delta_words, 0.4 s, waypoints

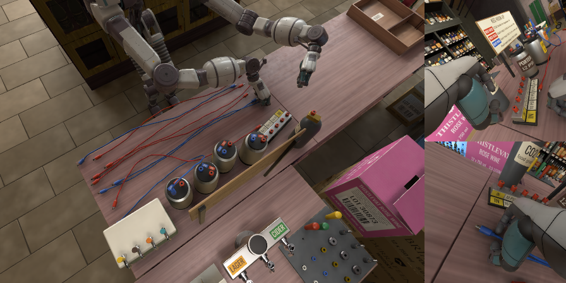R 342 1184 793, 13 99 6, 49 -1 -87, 10, tips 24 36 133, 26 80 135, 9 54 92. L 491 990 760, -11 88 -45, 22 47 86, 10, tips 24 -36 133, 26 -80 135, 8 -54 93. Base. Camera 1184, 4 91 40, 100 -4 0

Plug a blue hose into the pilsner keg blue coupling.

R right 0 close 9t500506500i501493500m500500500 L close 1t500500499i500500500m500500500 B500500500
